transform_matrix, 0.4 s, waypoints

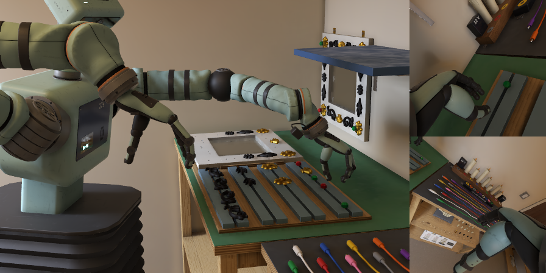R 398 -395 263, 0 0 -100, 100 0 0, 81, tips 13 -10 103, 18 89 104, 3 90 105. L 692 98 78, -1 0 -100, -100 0 1, 20, tips 13 -23 104, 20 -56 105, 5 -56 105. Base. Camera 638 -1148 495, -21 95 -24, 98 21 -3
right matrix: 0.002 1.000 0.000 0.398 1.000 -0.002 0.000 -0.395 0.000 0.000 -1.000 0.263; gripper: 0.081; thumb: 0.013 -0.010 0.103; index: 0.018 0.089 0.104; middle: 0.003 0.090 0.105
left matrix: 0.001 -1.000 -0.010 0.692 -1.000 -0.001 0.003 0.098 -0.003 0.010 -1.000 0.078; gripper: 0.020; thumb: 0.013 -0.023 0.104; index: 0.020 -0.056 0.105; middle: 0.005 -0.056 0.105
base: 0.000 0.000 0.000

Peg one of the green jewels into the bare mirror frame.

right matrix: 0.001 1.000 0.001 0.398 1.000 -0.001 0.000 -0.396 0.000 0.001 -1.000 0.262
left matrix: -0.034 -0.999 0.001 0.712 -0.999 0.034 -0.001 0.044 0.001 -0.001 -1.000 0.054; gripper: 0.021; middle: 0.005 -0.057 0.105
base: 0.000 -0.001 -0.001
